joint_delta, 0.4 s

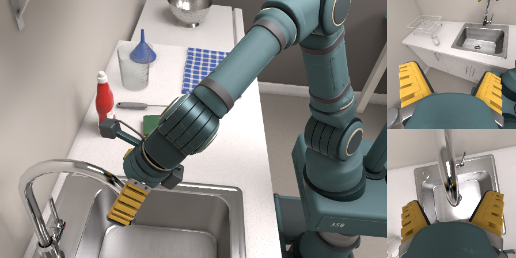R joints 45 2 4 97 -48 52 69, 347 -644 1217, 0 -53 -85, -100 1 0, 87. L joints -34 -27 -9 137 31 31 98, 330 51 1322, 43 -77 -46, -90 -33 -30, 87. Torso joints 149. Camera 718 -539 1716, -74 1 -68, -6 100 8

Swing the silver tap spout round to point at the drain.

R469454523486516580490501 L500501501500500499500501
